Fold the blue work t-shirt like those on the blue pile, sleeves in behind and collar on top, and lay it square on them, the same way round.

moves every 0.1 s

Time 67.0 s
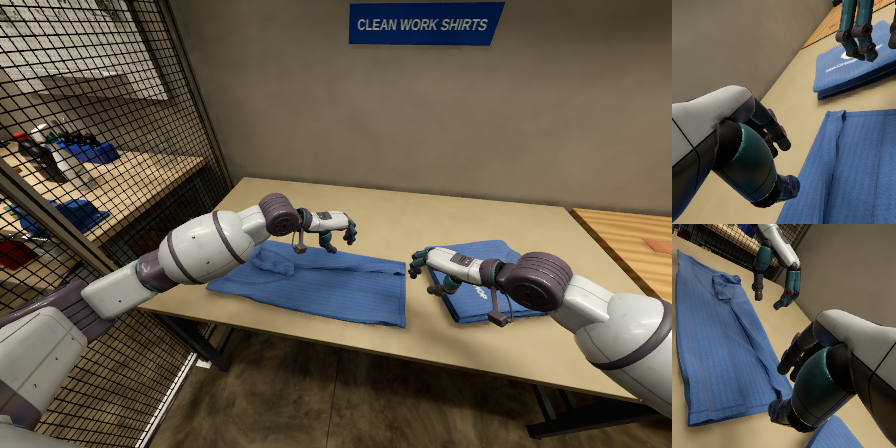C541 R560631340484596521437474573037t521529653i530586654m506586654e657587222 L505631374522597514415526455036t522470653i530414654m505414654e372601302 E510542

R488506492495484496500 L542506506497515505500
R486507492496483496500 L543507505498515506500
R484509492496483495500 L545508504498515506500
R483510492496483494500 L546511503498514506500
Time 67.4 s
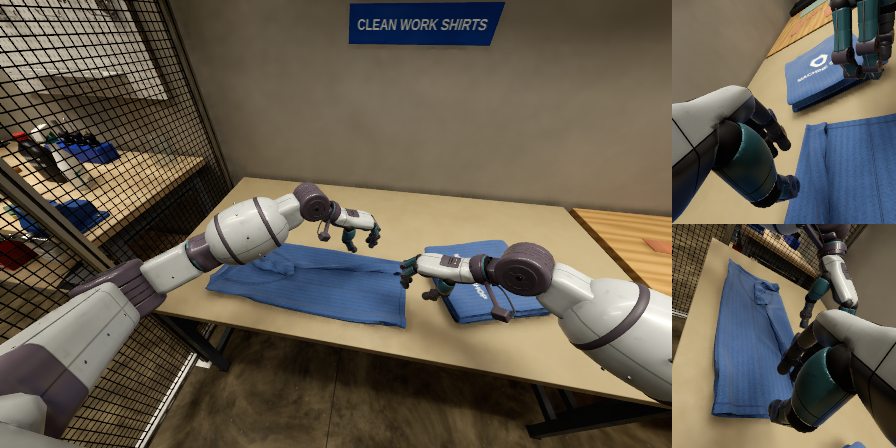C541 R554634336487598512420483557037t521529653i530586654m506586654e655588229 L523634376516599506405517474036t522470653i530414654m505414654e391602315 E510542

R482512492496483494500 L545512503499514506500
R482513493496483494500 L543513503499514507500
R483514494497484494500 L539513502499514507500
R485515496497484494500 L534514501499515506500e544492519
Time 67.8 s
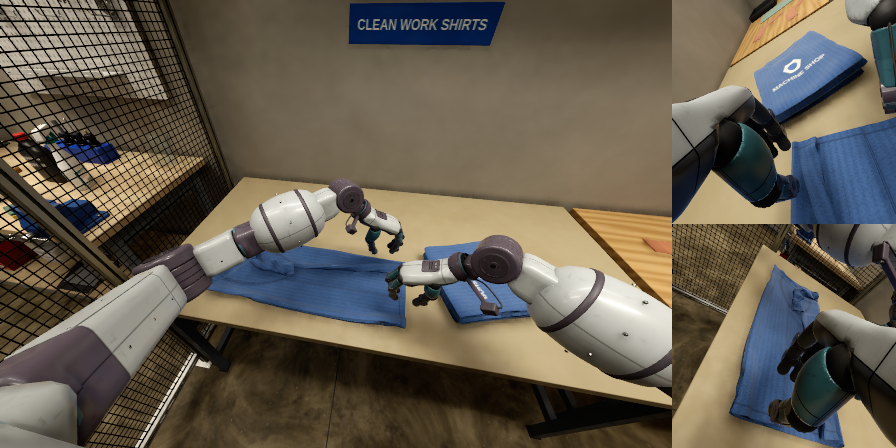C541 R547640333494600505407493536037t521529653i530586654m506586654e650593240 L541640376507600502400507495036t522470653i530414654m505414654e412601326 E510542

R487516496497484495500 L528516500499514506500
R490516498497487496500 L520516501500511505500
R493517499498492497500 L513518500500507503500
R495518499499495499500 L508517500500504501500
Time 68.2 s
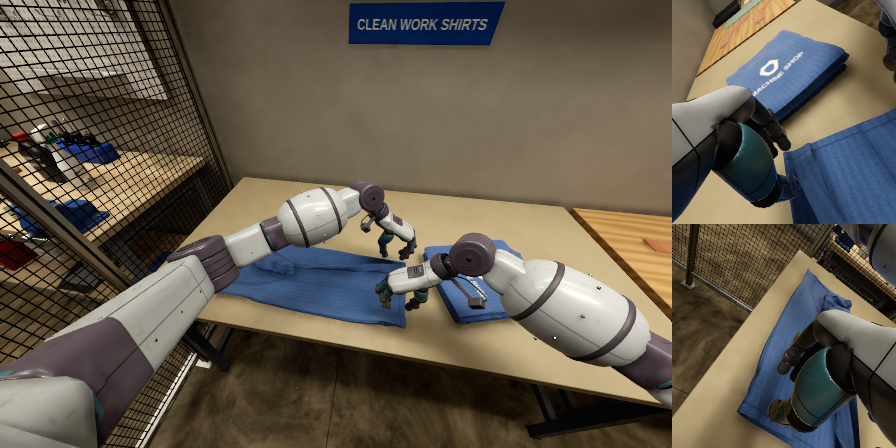C541 R543647332500600500402500518037t521529653i530586654m506586654e645597247 L550647376500600500401500511036t522470653i530414654m505414654e426599330 E510542

R497517499 L507517499500502500500
R498516499500499500500 L504516500500501500500
R499514499 L503515500500501500500
R499512500500499500500 L502512500
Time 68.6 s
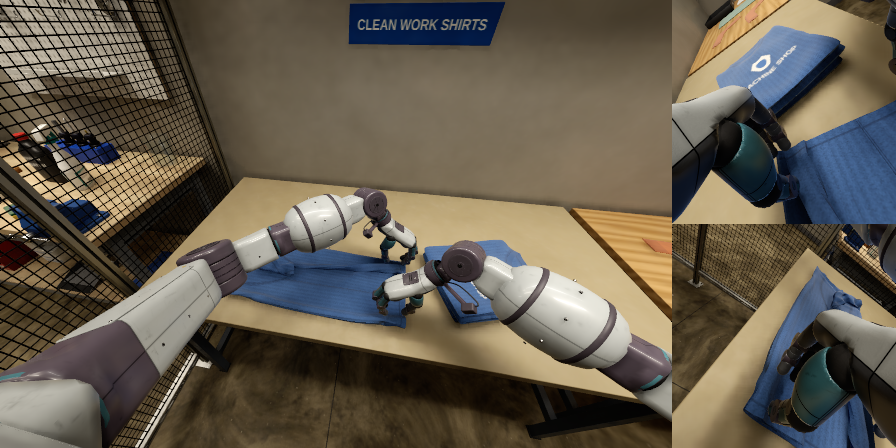C541 R542654331500600500401500516037t521529653i530586654m506586654e643600248 L552654376500600500401500514036t522470653i530414654m505414654e429602329 E510542

R499509501 L501509500501501500500
R499506500 L500506500
R500503500 L500504500
hold
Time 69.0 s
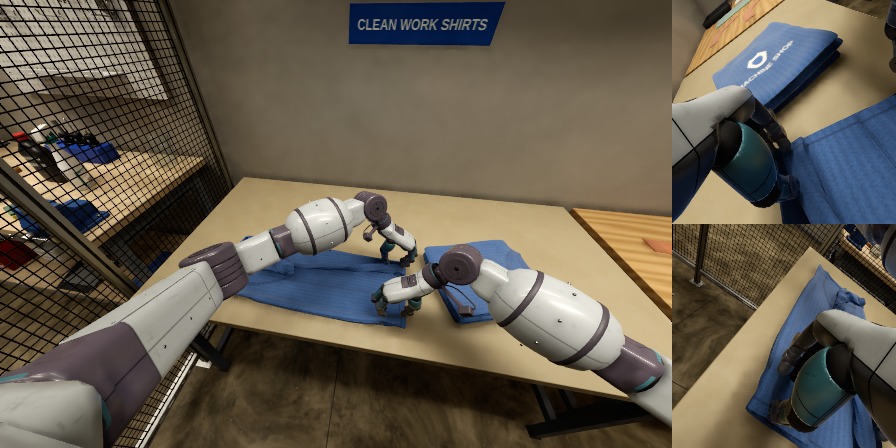C541 R542657331500600500401500515037t521529653i530586654m506586654e642601247 L552657376500600500401499515036t522470653i530414654m505414654e430603328 E510542

R500501500
hold
hold
hold
R500501500 L500501500
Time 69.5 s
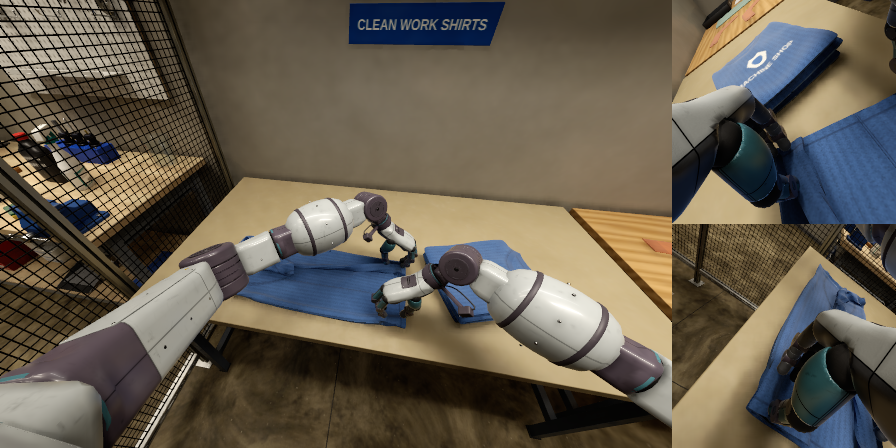C541 R542657331500600500401500515037t521529653i530586654m506586654e642601247 L553657376500600501401500515036t522470653i530414654m505414654e430603328 E510542

R500503500 L500503500
R500505500 L500505500
R500506500 L500505500
R500506500 L500503500
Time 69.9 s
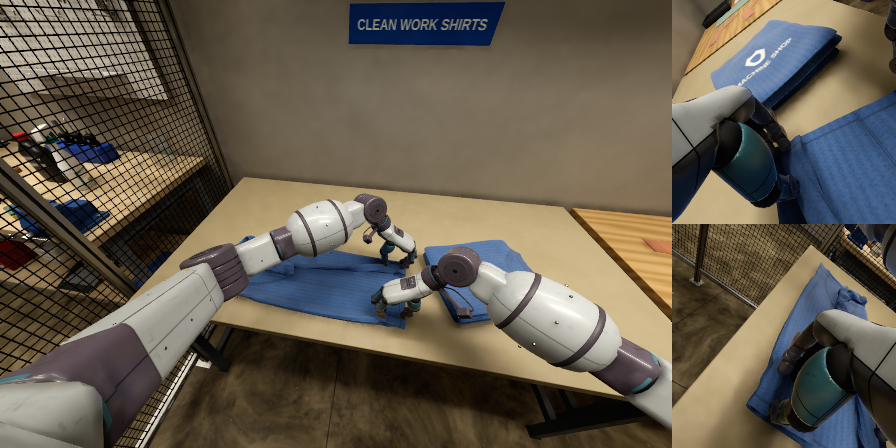C541 R542659331500600500401500515037t521529653i530586654m506586654e642602247 L553659376500600500401500515036t522470653i530414654m505414654e430604328 E510542

R500506500 L500503500
R500506500 L500503500
R500505500
R501504500 L500501500
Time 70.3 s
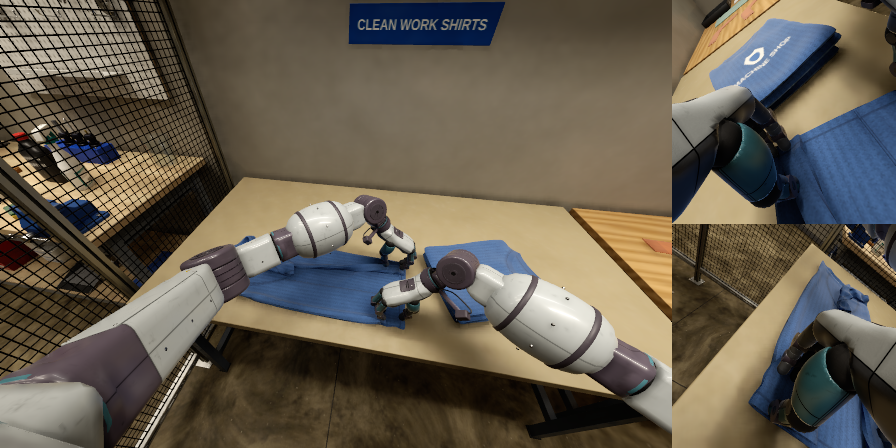C541 R542661331500600500401500515037t521529653i530586654m506586654e641603247 L553660376500600501401500515036t522470653i530414654m505414654e430604328 E510542

R501503500 L500501500
Ri500500501 L500502500
R500502500t500500501 L500502500
Ri500500501 L500502500
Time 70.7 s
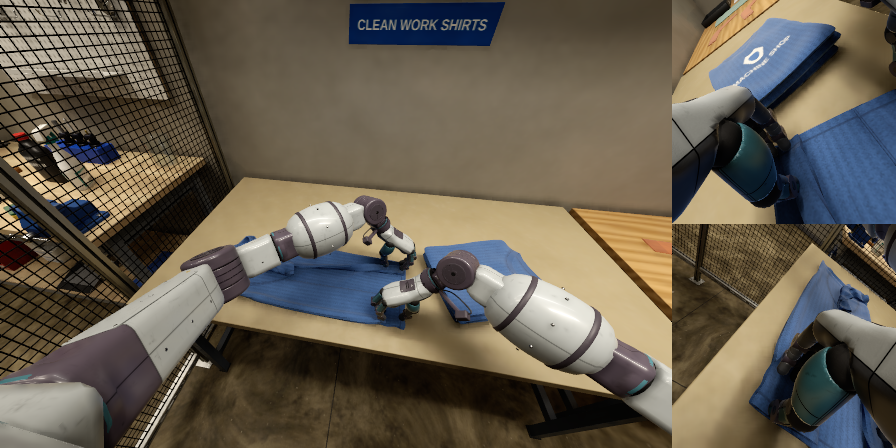C541 R542662331500600500401500515037t521529653i530586655m506586654e641603247 L553660376500600501401500515036t522470653i530414654m505414654e430605328 E510542

R500503500 L500502500
Ri500501500
L500502501
Rm500501500 L500502501
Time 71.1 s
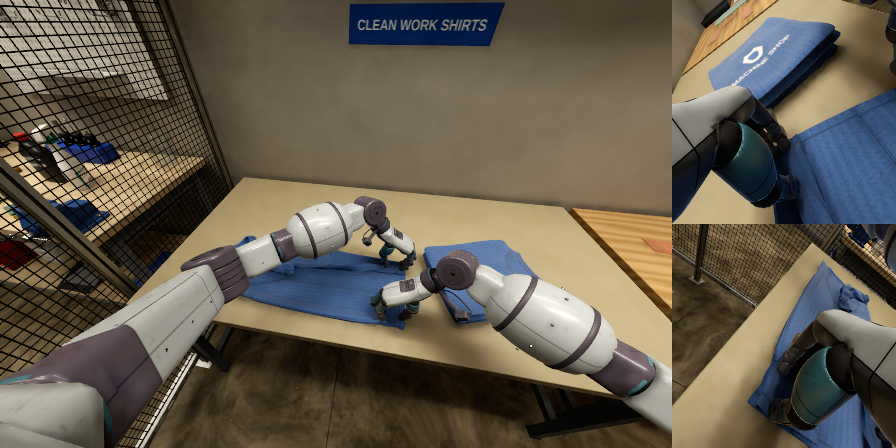C541 R542662331500600500401500515037t521530654i530586655m506586654e641603247 L552661377500600501401500515036t522470653i530414654m505414654e430605328 E510542

hold
Rt500499500
hold
Rt500499499 Li500499501
hold
Ri500501500 L500502500
hold
Rm499501501 L500503500t499501500
hold
Rt501500501
Lt500501500
hold
